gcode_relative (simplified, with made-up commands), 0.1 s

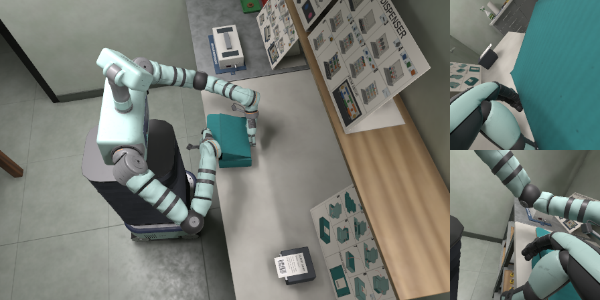R 321 -5 126, -38 24 -89, 32 94 11, 58, tips 13 3 104, 18 75 105, 8 73 105. L 546 32 57, 0 0 -100, -8 100 0, 59, tips 8 -4 104, 15 -75 105, 3 -76 105. Base. Camera 449 -852 1526, -2 49 -87, 100 -5 -4

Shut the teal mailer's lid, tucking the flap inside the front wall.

T1 G91 G1 X4.9 Y1.1 Z-5.9 A-0.4 B-3.2 C-1.0 S61.0
T2 G91 G1 X0.5 Y0.0 Z-0.3 A0.0 B0.0 C0.0 S60.0
